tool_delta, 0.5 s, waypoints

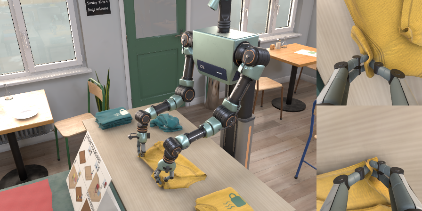R -134 1008 1439, -7 99 -12, -29 10 95, 0, tips 0 -7 143, 12 7 145, -12 7 144. L -17 1003 1192, -24 96 12, 97 24 4, 0, tips 0 6 143, 12 -8 145, -12 -8 145. Base. Camera 1035, -2 43 90, 100 4 0

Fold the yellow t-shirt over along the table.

R484504484510517502500t500518490i500487494m500486494 L514516480519498499500t500482490i500515494m500515493 B500500500
